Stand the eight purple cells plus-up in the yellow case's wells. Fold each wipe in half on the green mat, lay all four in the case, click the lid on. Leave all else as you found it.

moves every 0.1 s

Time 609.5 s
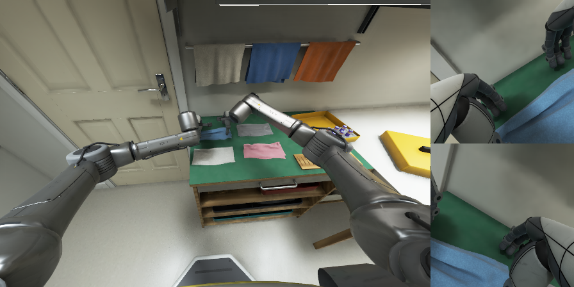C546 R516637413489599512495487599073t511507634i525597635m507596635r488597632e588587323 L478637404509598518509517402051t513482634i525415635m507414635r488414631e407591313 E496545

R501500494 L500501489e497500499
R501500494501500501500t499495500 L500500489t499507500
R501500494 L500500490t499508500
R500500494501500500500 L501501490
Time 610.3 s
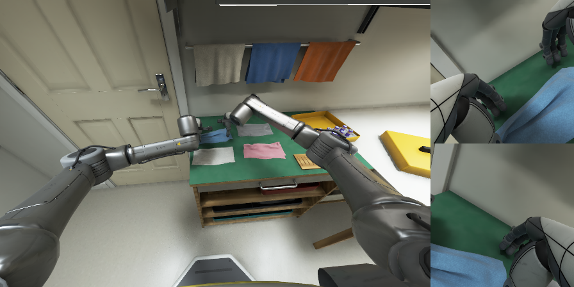C546 R516637410489599513495486599075t511506634i525597635m507596635r488597632e591588322 L479637397509598518509517402053t513484634i525415635m507414635r488414631e403592311 E496545

hold
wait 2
L500496498
L500491498
Rt499496499 L500487499499501500500
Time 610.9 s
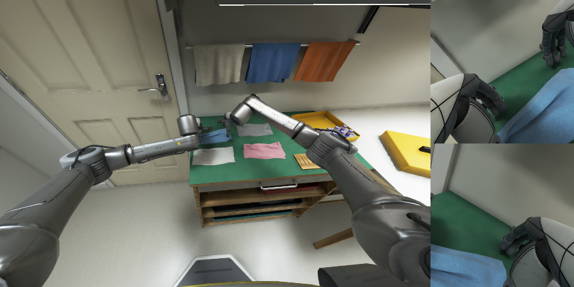C546 R516637410489599513495487599075t511506634i525597635m507596635r488597632e591588322 L479636397509598518509517402059t512490634i525415635m507414635r488414631e403592311 E496545

L500487500t500498500i500502500m500502500r500502500
L501490499499500500500t501494500i500503500m500503500r500503500
L501495497498500500500t501493500i500504500m500505500r500505500
L501498496498500500500t501495500i500505500m500505500r500505500
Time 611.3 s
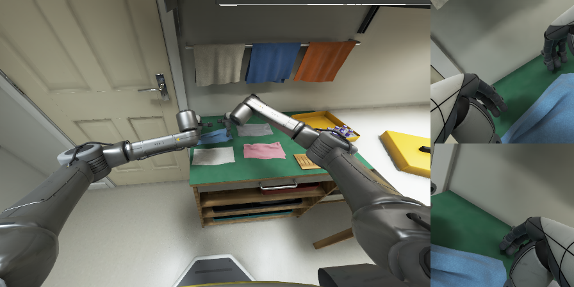C546 R516637410489599513495487599075t511505634i525597635m507596635r488597632e591588322 L479632397509598515508515401051t513485634i525418635m507418635r488417631e403590312 E496545

L501499496498500500500t501494500i500505500m500505500r500505500
L501500495t501492500i500505500m500505500r500505500
L501500495498500500500t501495500i500505500m500505500r500505500
L500500495t501496500i500505500m500505500r500505500
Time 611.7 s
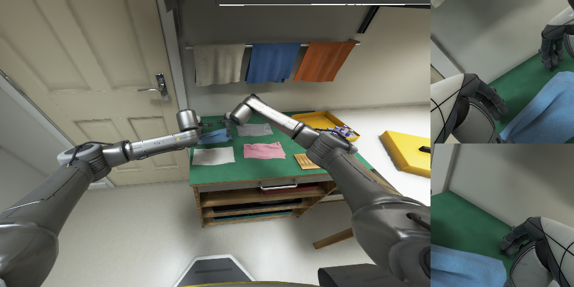C546 R516637410489599513495487599075t511505634i525597635m507596635r488597632e591588322 L479632395509599513508512401037t514477634i525424635m507424635r489424631e403589312 E496545

L501498496498500500500t501496500
Lt501496500
Lt501496500
Li500502500m500501500
